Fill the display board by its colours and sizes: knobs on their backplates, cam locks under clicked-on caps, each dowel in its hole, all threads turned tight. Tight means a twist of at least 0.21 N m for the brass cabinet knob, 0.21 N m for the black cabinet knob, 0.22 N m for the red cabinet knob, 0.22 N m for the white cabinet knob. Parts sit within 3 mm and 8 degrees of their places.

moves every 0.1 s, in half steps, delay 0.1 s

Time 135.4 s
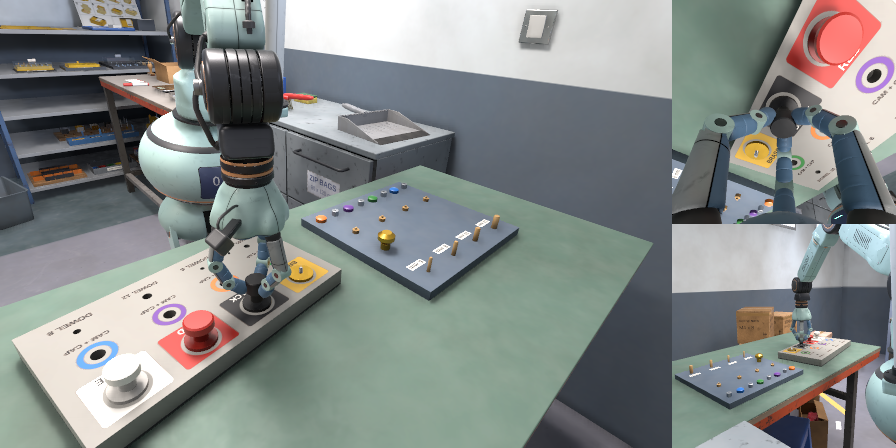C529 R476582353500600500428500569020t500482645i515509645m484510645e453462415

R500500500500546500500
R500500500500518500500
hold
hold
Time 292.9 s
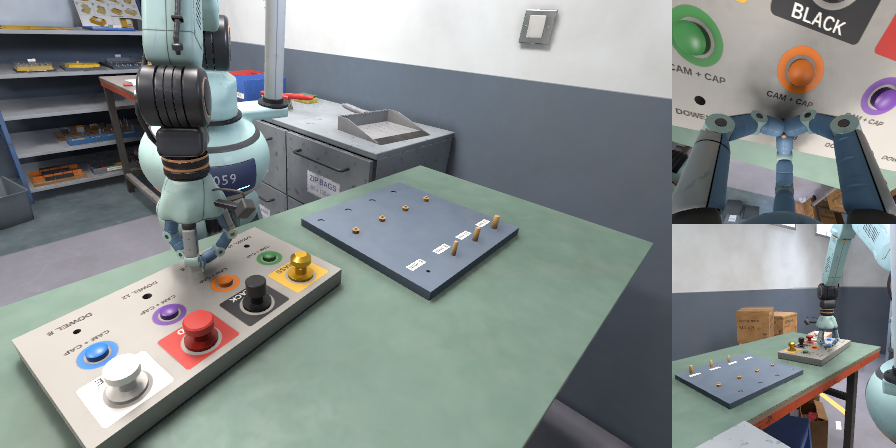C529 R451589372500600500422500437001t500492631i506504632m492505632e443453420

R500530500t500520482i474485468m526484470
R500528500
hold
R500516500
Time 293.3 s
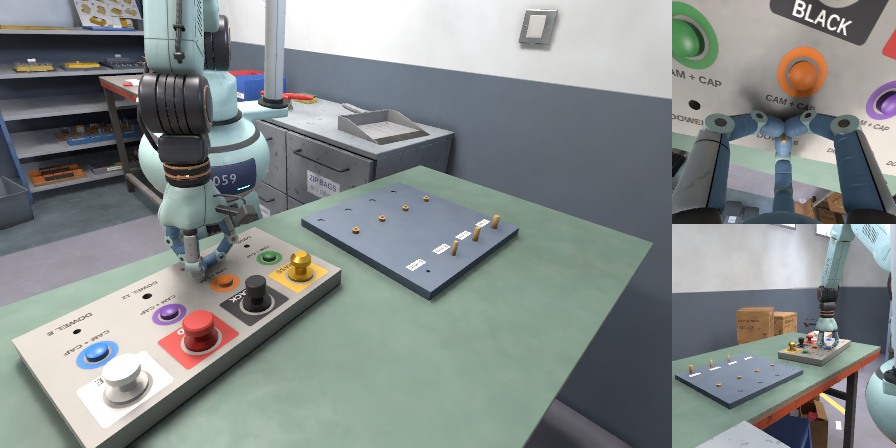C529 R451591372500600500422500437001t500492631i506504631m491504631e443454418

R500508500
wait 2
R500504500t500511492i484491486m517492487
R500502500t500499500i499500500m501500500
R500500500t500498500i501501500m499501500
R500496500t500496500i504502500m497502500
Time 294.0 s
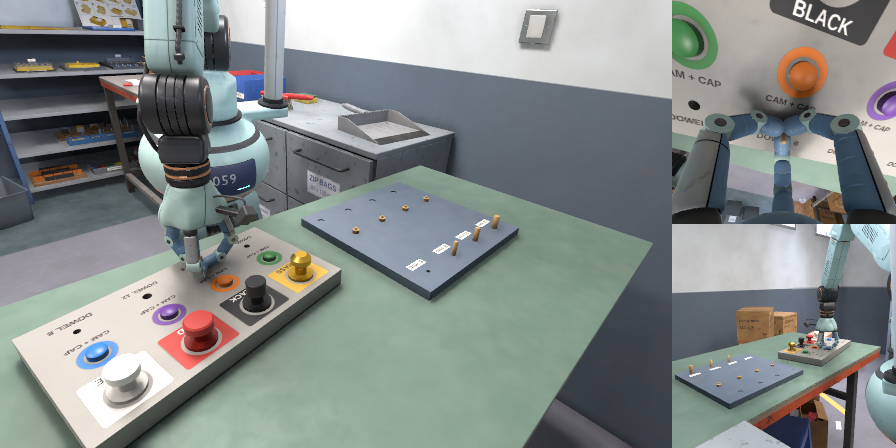C529 R451591372500600500422500437002t500491631i507504632m490503632e443454418

R500480500t500490501i510506500m492505500
R506462501t500489501i511506500m491506500
R537452509t500493501i507504501m495505501
R572456516
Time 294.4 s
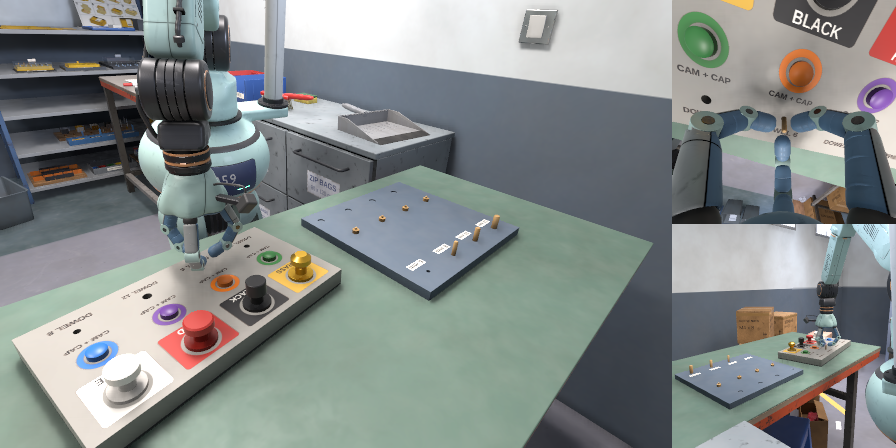C529 R453585373500600500422500437022t500481632i516509632m482509632e443452421

R594466520m501501500
R604476521m501500500
R604484523
R606488523
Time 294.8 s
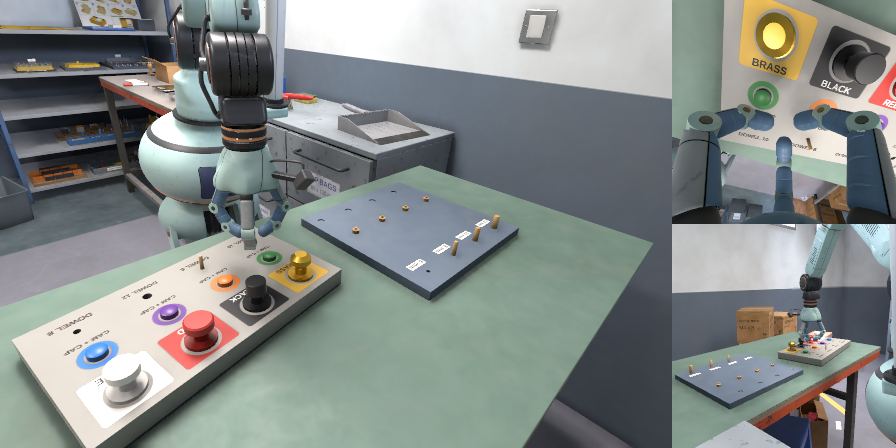C529 R473578377500600500422500437024t500480632i517510633m483510633e451448428

R606492523
R606496523
R608498523
R606498523
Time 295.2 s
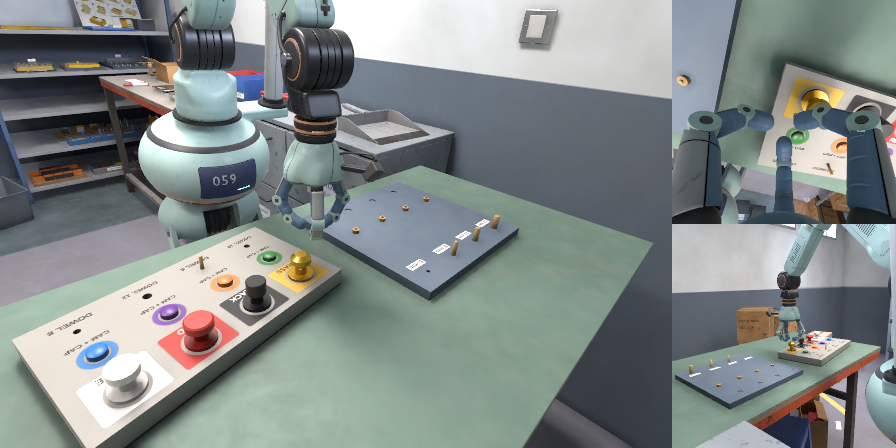C529 R494576382499600500423500437024t500480632i517510633m483510633e461450431

R604500523
R606504523
R606506521
R606508521
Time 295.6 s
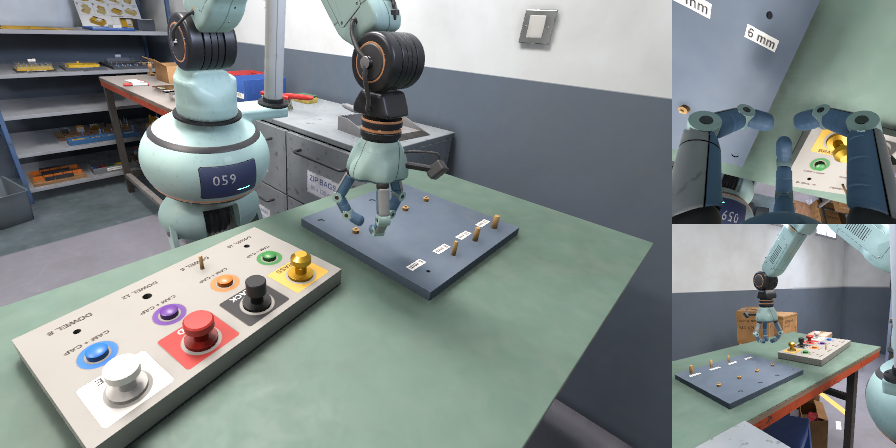C529 R520577387499600500423499437024t500480632i517510633m483510633e472456433

R606510523
R604514523
R600518521
R596524520
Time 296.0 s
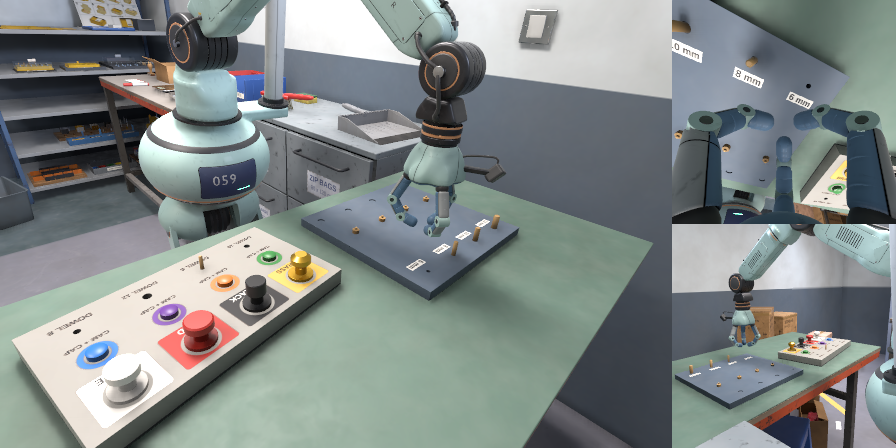C529 R543579392499600500423500437024t500480632i517510633m483510633e484466435

R572528516
R543528510
R518516504
hold
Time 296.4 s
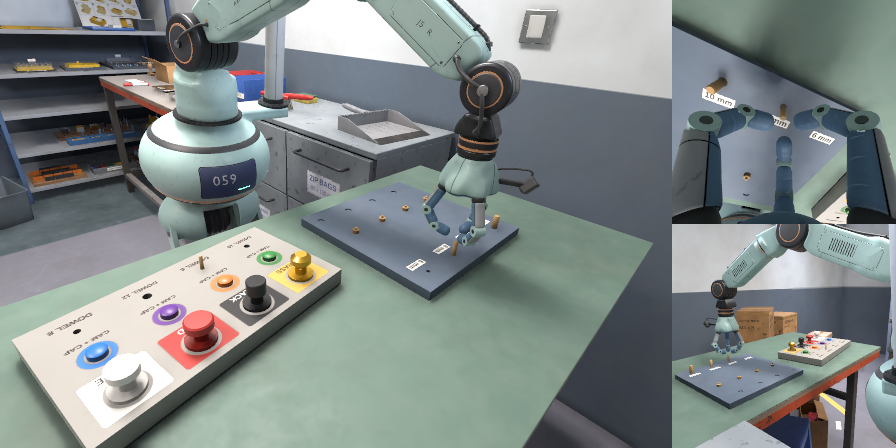C529 R557585395499600500423500437024t500480632i517510633m483510633e493478436

hold
hold
R500514498t500505500i495498500m504497500
R502526500
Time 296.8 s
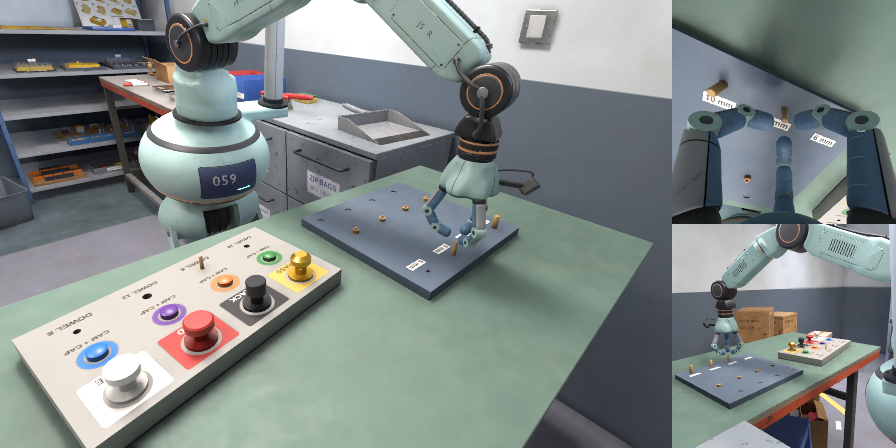C529 R557585395500600500423500437024t500480632i517510633m483510633e494479436

R502528500i495498500m504497500
R500520500t500504500i495497500m505498500
R498510500i495497500m505498500
Rt500504500i495497500m505498500
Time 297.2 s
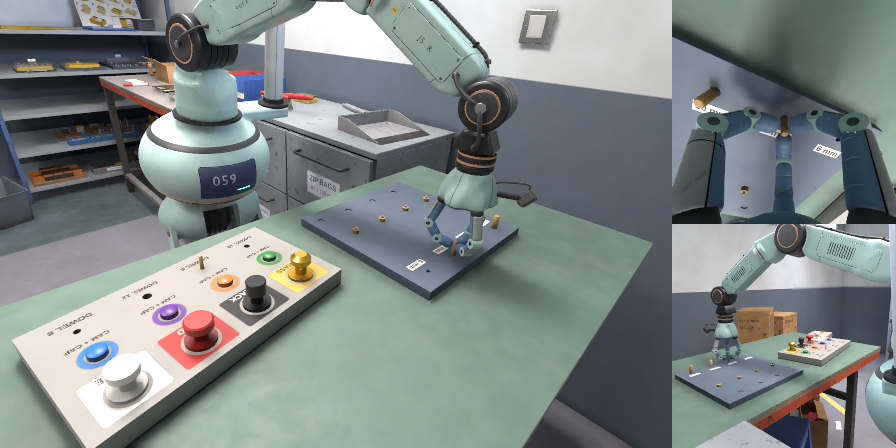C529 R557590395500600500423500437011t500486632i511507633m488507633e495482436

Rt500504501i495497500m504497500
Rt500504500i495497499m504497499
Rt500507494i489493490m511493490
Rt500515486i479488477m521488478
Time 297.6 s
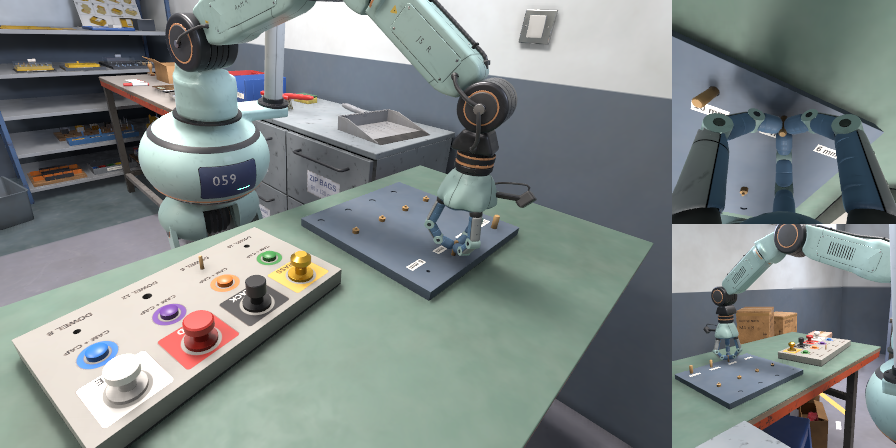C529 R557590395500600500423500437004t500489634i507505634m491505634e495482435

R502496500t500521479i473484465m527484466
R502488500t500520481i473485467m527485468
R502480500t500520482
R500476502
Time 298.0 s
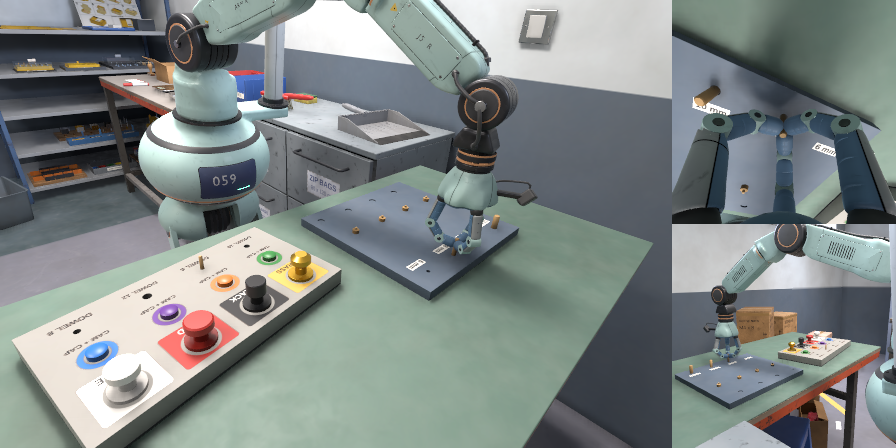C529 R557589395500600500423500437002t500490631i507504633m492505632e495482436

R498466500
R488458495
R458456482
R427460468
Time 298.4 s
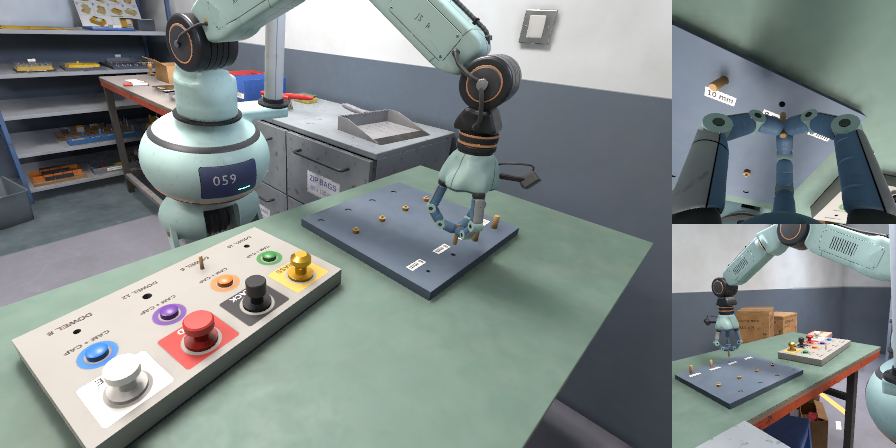C529 R555581394500600500423500437002t500490631i507504633m492505632e493477436

R408468462
R400476457
R402484456
R402486456
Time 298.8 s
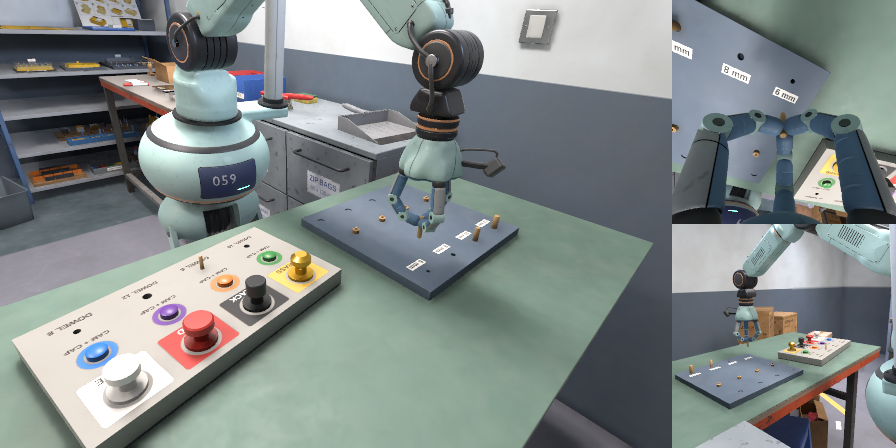C529 R535575386500600500423500437002t500490631i507504633m492505632e482465434

R400488457
R400490457
R400494457
R400496459
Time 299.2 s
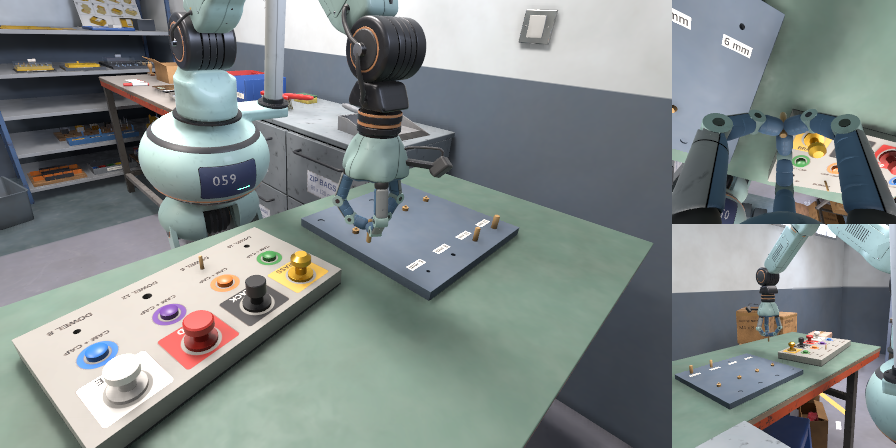C529 R513572376501600500423501437002t500490631i507504633m492505632e470457430

R400496457
R400498457
R398500457
R400500457
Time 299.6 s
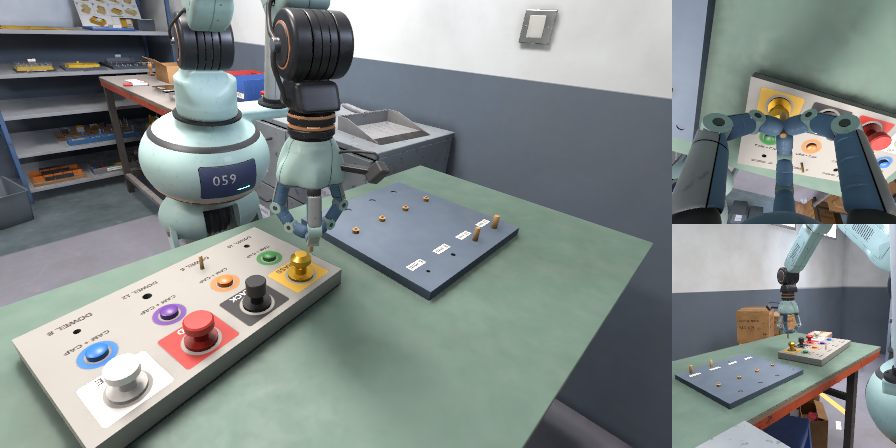C529 R491572366501600500423501437002t500490631i507504633m492505632e460454426

R402502456
R400504457
R400506457
R402506456
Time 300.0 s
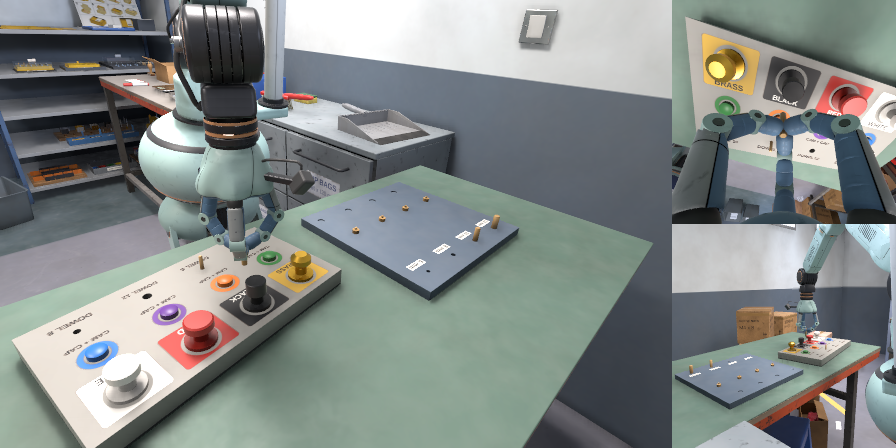C529 R469572357501600500423501437002t500490631i507504633m492505632e450454421

R402510456
R400512459
R400514457
R402518456
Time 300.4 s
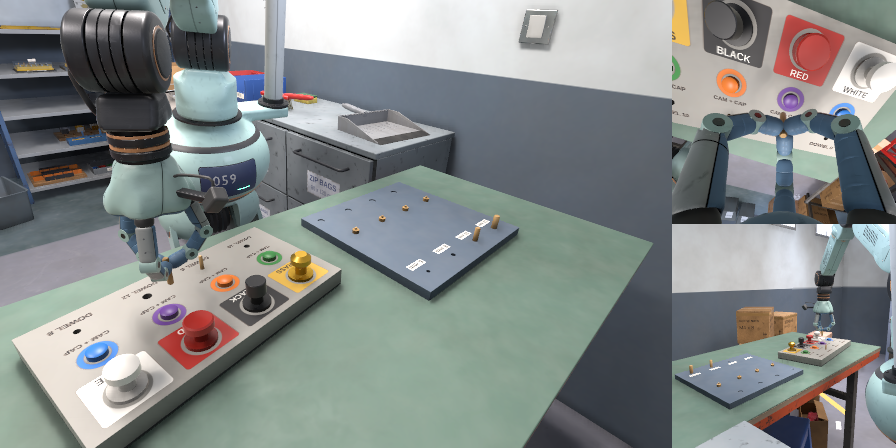C529 R447574347501600500423501437002t500490631i507504633m492505632e440457415

R404524458
R410530462i472486466m526484468
R435532474
R462530483
